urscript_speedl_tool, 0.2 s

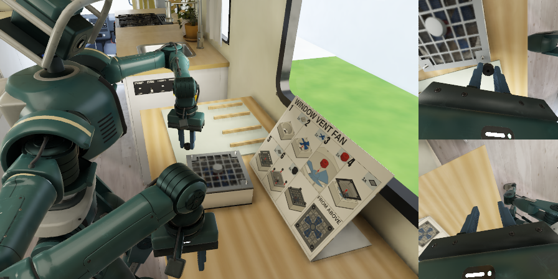R -42 515 323, 0 100 2, -99 0 -15, 43. L -74 561 794, 0 100 1, -97 0 23, 24. Base. Camera 1543, 0 56 83, 100 0 0

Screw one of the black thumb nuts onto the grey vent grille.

speedl(in_tool([0.000, 0.000, 0.000, 0.00, 0.00, 0.00]), a=5) # right
rq_move(156) # right
speedl(in_tool([0.240, -0.125, -0.002, 0.00, 0.00, 0.00]), a=5) # left
rq_move(222) # left
set_base([0.000, 0.000, 0.00])
